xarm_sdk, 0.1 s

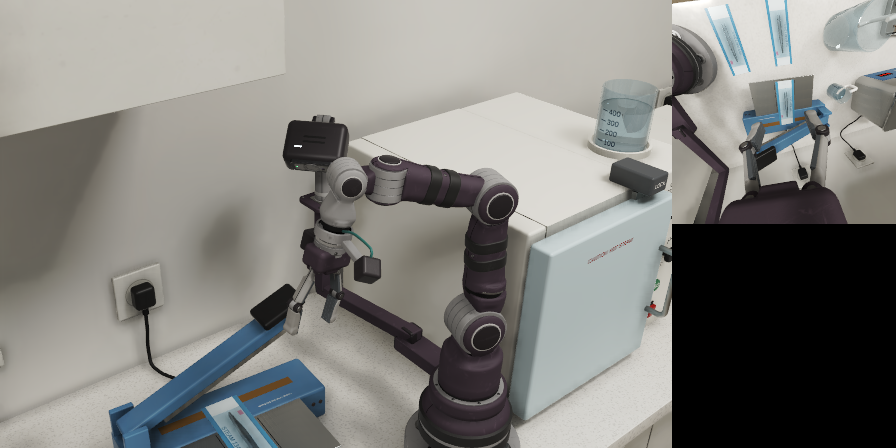R 214 -81 308, 21 -9 -97, 97 11 20, 52. Camera 682 567 874, -54 -69 -48, -79 61 1
arm.set_servo_cartesian([213.9, -80.9, 308.4, 168.3, 6.2, 95.1])
arm.set_gripper_position(485)

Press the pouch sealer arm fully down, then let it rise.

arm.set_servo_cartesian([200.0, -134.7, 302.4, 161.7, 10.9, 88.6])
arm.set_gripper_position(116)
